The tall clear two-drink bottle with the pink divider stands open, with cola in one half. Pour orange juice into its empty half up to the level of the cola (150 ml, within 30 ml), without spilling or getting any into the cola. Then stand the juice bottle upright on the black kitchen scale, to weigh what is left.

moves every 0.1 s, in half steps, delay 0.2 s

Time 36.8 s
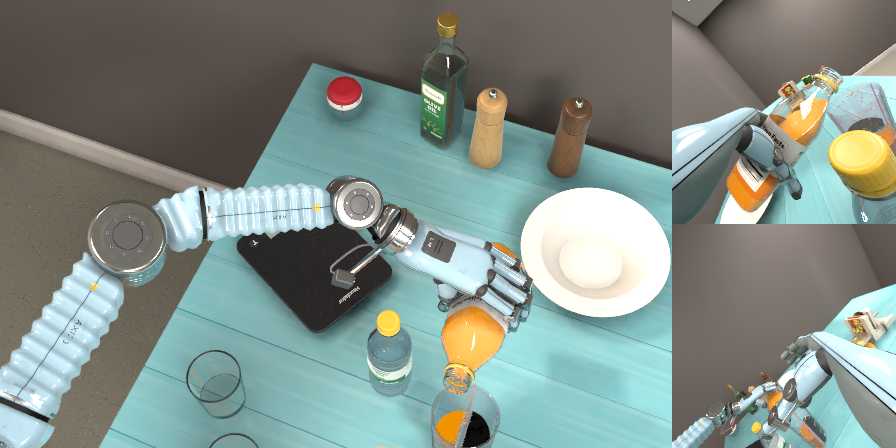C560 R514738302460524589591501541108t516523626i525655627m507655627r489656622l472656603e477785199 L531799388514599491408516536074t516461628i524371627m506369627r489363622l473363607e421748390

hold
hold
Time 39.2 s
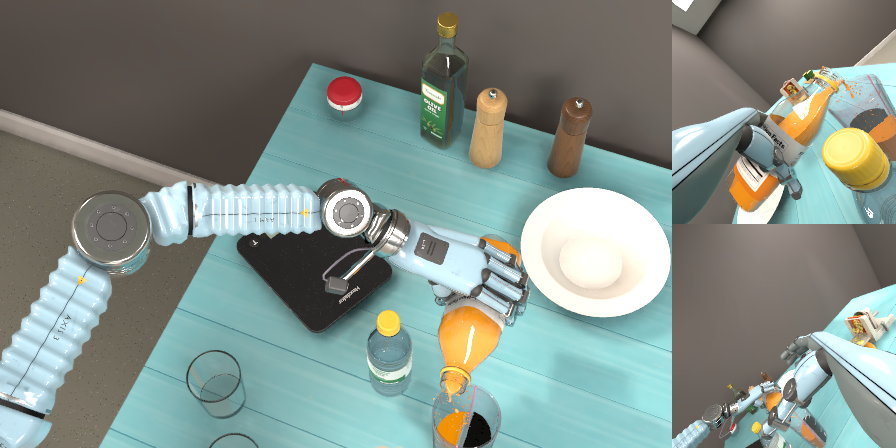C560 R514738302460524589591501541108t516523626i525655627m507655627r489656622l472656603e477785199 L530797390518598502408517536074t516461628i525371627m506369627r489363622l473363607e417744391

L498492499503500499500
L498492499
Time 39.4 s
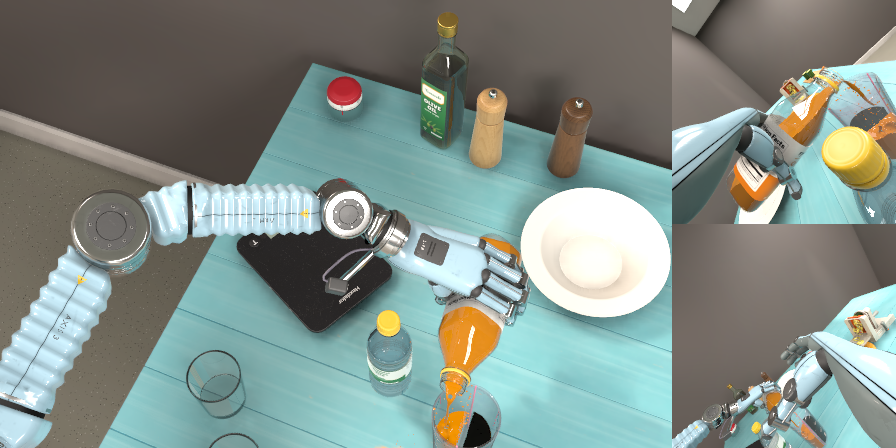C560 R514738302460524589591501541108t516523626i525655627m507655627r489656622l472656603e477785199 L530797390519598503408516537074t516461628i525371627m506369627r489363622l473363607e417744391

L498492499503500499500
hold
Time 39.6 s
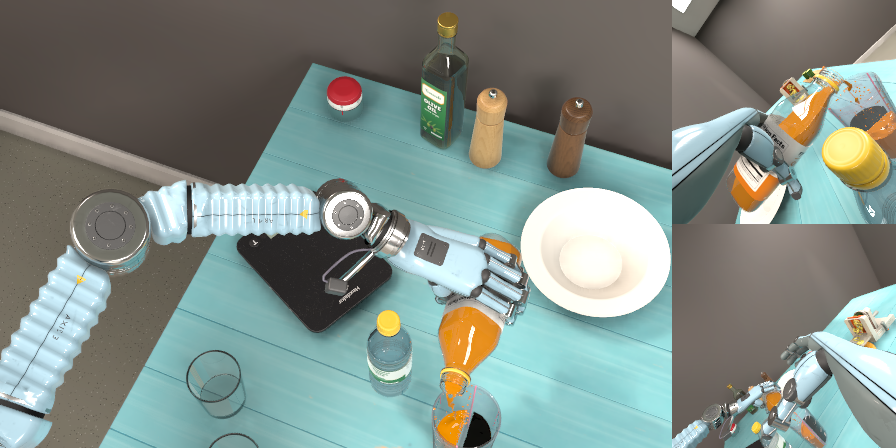C560 R514738302460524589591501541108t516523626i525655627m507655627r489656622l472656603e477785199 L530796390519598504408516537074t516461628i525371627m506369627r489363622l473363607e417743391

hold
hold
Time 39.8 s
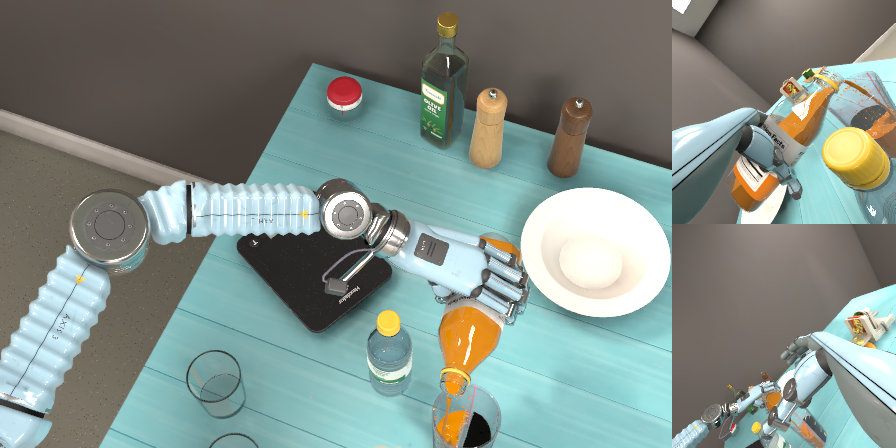C560 R514738302460524589591501541108t516523626i525655627m507655627r489656622l472656603e477785199 L530796390519598505409516537074t516461628i525371627m506369627r489363622l473363607e417743391

hold
hold
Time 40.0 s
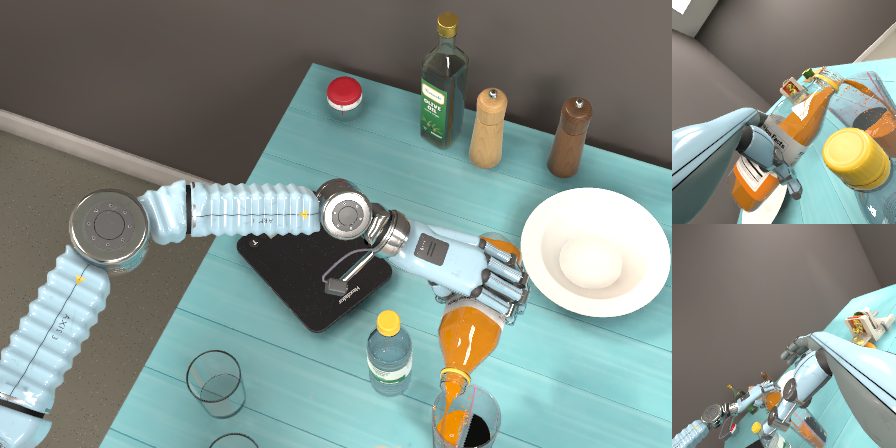C560 R514738302460524589591501541108t516523626i525655627m507655627r489656622l472656603e477785199 L530796390519598505408516537074t516461628i525371627m506369627r489363622l473363607e417743391

L498498499497500501500
L496500498492500503500
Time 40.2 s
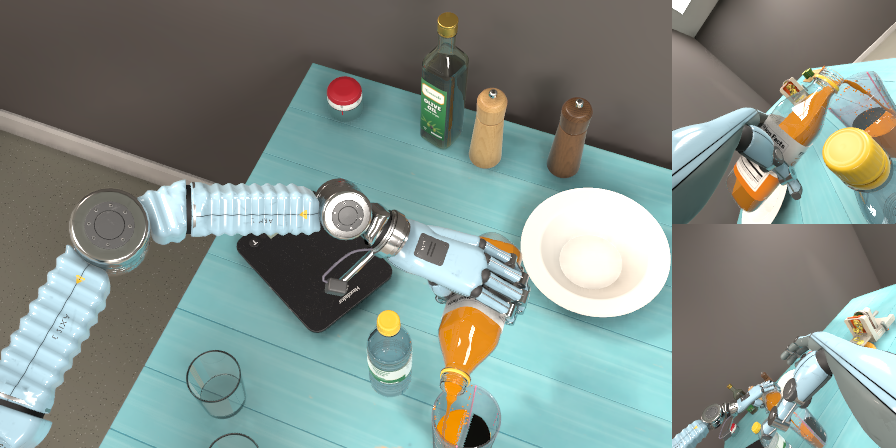C560 R514738302460524589591501541108t516523626i525655627m507655627r489656622l472656603e477785199 L530796390519598505408516537074t516461628i525371627m506369627r489363622l473363607e417743391

L499504497487500502500
L499504497485500503500
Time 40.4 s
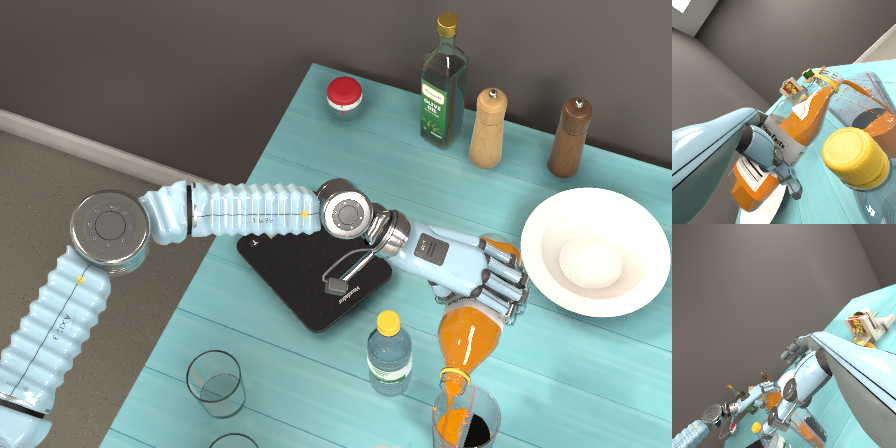C560 R514738302460524589591501541108t516523626i525655627m507655627r489656622l472656603e477785199 L530797390518598503408516537074t516461628i525371627m506369627r489363622l473363607e417743391

L496504498486500504500
L497500496490500502500
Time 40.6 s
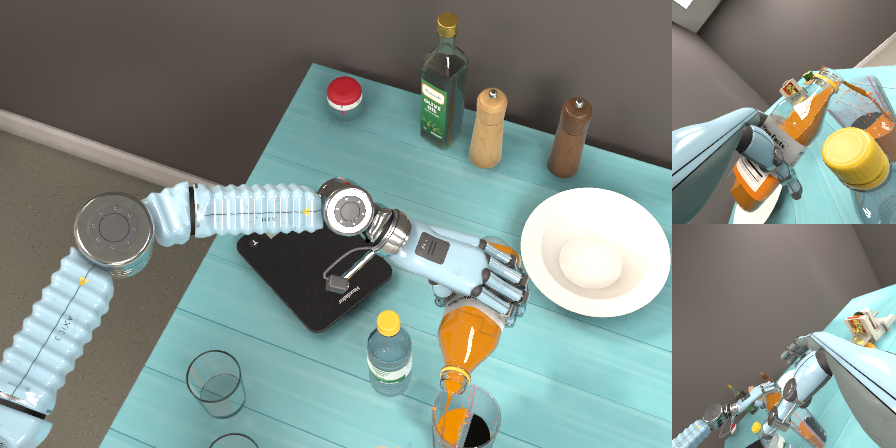C560 R514738302460524589591501541108t516523626i525655627m507655627r489656622l472656603e477785199 L530798389517599498408517536074t516461628i525371627m506369627r489363622l473363607e418745391

hold
L498496499500498500500
